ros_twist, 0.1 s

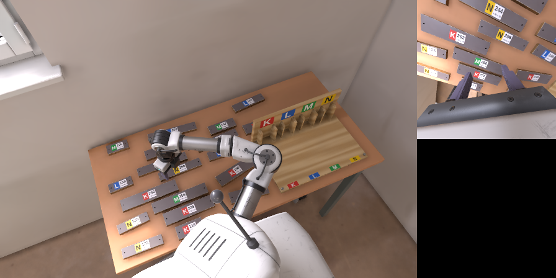R 663 18 198, 0 -1 -100, 58 -82 1, 65. Base. Camera 58 45 1322, 51 -16 -84, -37 -93 -5

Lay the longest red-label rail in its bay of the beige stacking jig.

twist: {linear: {x: 0.006, y: 0.040, z: -0.039}, angular: {x: 0.03, y: -0.01, z: -0.74}}
gripper: {position: 0.065}
cmd_vel: {linear: {x: 0.000, y: 0.000}, angular: {z: 0.00}}
